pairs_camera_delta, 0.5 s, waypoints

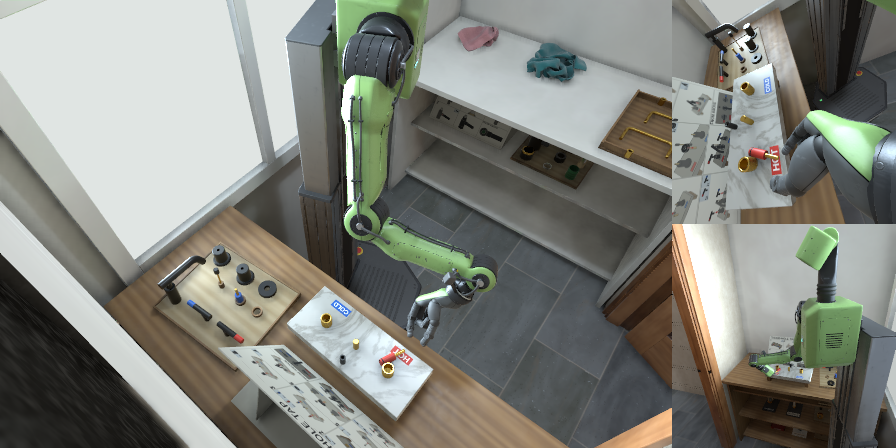R 197 270 1073, -36 93 -1, -44 -15 89, 22, tips 15 21 124, 15 73 125, 6 43 74, -10 40 66. Camera 1160, -3 -61 -79

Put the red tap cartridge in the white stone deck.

position x=-58 y=+32 z=-9 rotation rx=+11.6 ry=-12.3 rz=+8.2 grip=-1 thumb thumb_x=+0 thumb_y=+0 thumb_z=+0 index index_x=+0 index_y=+0 index_z=+0 middle middle_x=+0 middle_y=+0 middle_z=+0 ring ring_x=+0 ring_y=+0 ring_z=-1
